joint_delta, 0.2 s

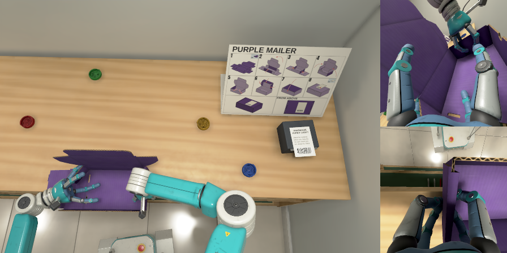R joints 54 45 -77 100 66 -71 30, 404 -190 850, 0 6 -100, 79 61 4, 16, tips 0 -9 120, 22 0 119, 0 21 119, -10 0 121. L joints 15 -8 3 65 86 -70 -4, 459 -4 895, 26 -97 0, -96 -26 13, 126, tips 0 74 122, 74 0 122, 0 -74 122, -64 0 123. Torso joints 551. Base. Camera 275 -328 1845, 33 -5 -94, -14 -99 1

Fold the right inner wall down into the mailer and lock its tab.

R541503509530526434528505t500497499i505500501m500505501r496500499 L500502503486500500490493t500500500i500500500m500505501r473500486 B500500500
